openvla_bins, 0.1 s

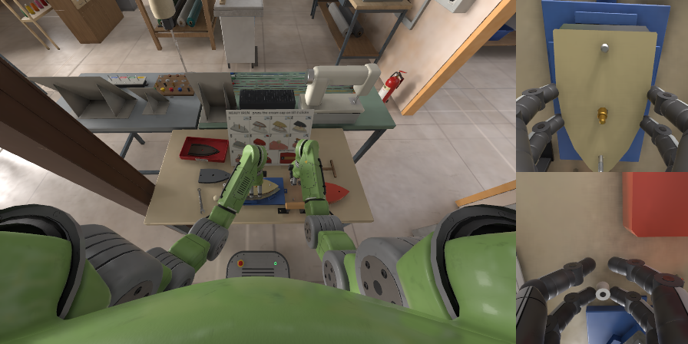R 194 38 891, 0 50 87, 2 87 -50, 12, tips 18 -14 146, 18 14 146, -18 15 147, -18 -14 147. L -11 69 836, 1 50 87, -2 -87 50, 88, tips 19 53 147, 18 -51 147, -18 -49 147, -18 50 147. Base. Head 0 60. Camera 826, 0 -50 -87

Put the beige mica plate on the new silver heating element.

128 128 128 128 128 128 23 128 128 128 128 128 128 128 128 128 128 128 128 128 131 132 128 128 128 148 128 128 128 128 128 128 128 128 128 128 128 128 128 128 128 128 128
